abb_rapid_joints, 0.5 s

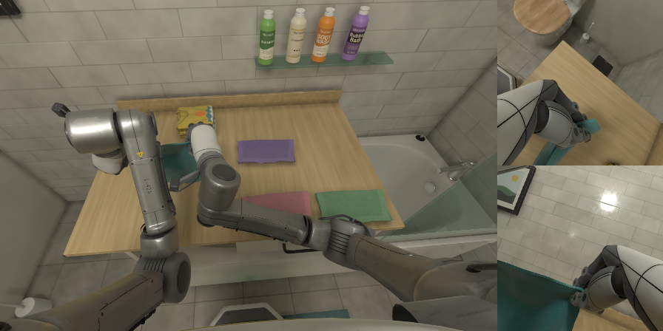R joints 30 9 -62 107 -37 -69 81, 586 118 1133, 60 35 -72, 77 -1 64, 0, tips 17 41 135, 26 55 136, 7 55 137, -11 51 132. L joints 24 -8 5 122 -29 -115 145, 585 315 1132, 86 0 -50, 45 -47 76, 0, tips 17 -39 136, 26 -53 135, 6 -54 137, -11 -51 132. Torso joints 897. Base. Head -5 52. Camera 130 -6 1594, 61 -5 -79, -8 -100 0
T_ROB_R: MoveAbsJ [30.3,9.4,-61.9,107.4,-37.4,-68.5,81.1], vmax, fine, tool0;
T_ROB_R: g_MoveTo 0.0;
T_ROB_R: Set_thumb [16.9,41.3,135.2];
T_ROB_R: Set_index [25.8,54.8,135.9];
T_ROB_R: Set_middle [6.7,55.3,136.9];
T_ROB_R: Set_ring [-11.0,51.3,131.7];
T_ROB_L: MoveAbsJ [24.1,-8.3,5.0,122.0,-29.4,-115.2,144.8], vmax, fine, tool0;
T_ROB_L: g_MoveTo 0.0;
T_ROB_L: Set_thumb [16.6,-39.5,135.8];
T_ROB_L: Set_index [25.8,-53.0,135.4];
T_ROB_L: Set_middle [6.5,-53.7,136.8];
T_ROB_L: Set_ring [-11.2,-51.3,131.7];
Set_torso [896.7];
Set_base [0.0,0.0,0.0];
Set_head [-4.9,52.0];

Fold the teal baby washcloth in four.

T_ROB_R: MoveAbsJ [27.8,9.3,-63.6,108.2,-40.2,-68.7,81.8], vmax, fine, tool0;
T_ROB_R: g_MoveTo 0.3;
T_ROB_R: Set_thumb [18.9,60.0,128.3];
T_ROB_R: Set_index [22.6,43.5,132.2];
T_ROB_R: Set_middle [6.1,48.3,133.4];
T_ROB_R: Set_ring [-11.0,51.2,131.7];
T_ROB_L: MoveAbsJ [20.4,-8.6,3.4,124.5,-29.2,-114.5,145.3], vmax, fine, tool0;
T_ROB_L: Set_thumb [19.0,-60.3,128.8];
T_ROB_L: Set_index [22.0,-43.1,132.0];
T_ROB_L: Set_middle [5.8,-47.2,133.3];
T_ROB_L: Set_ring [-11.2,-51.7,131.7];
Set_torso [897.7];
Set_base [0.0,-0.2,0.0];
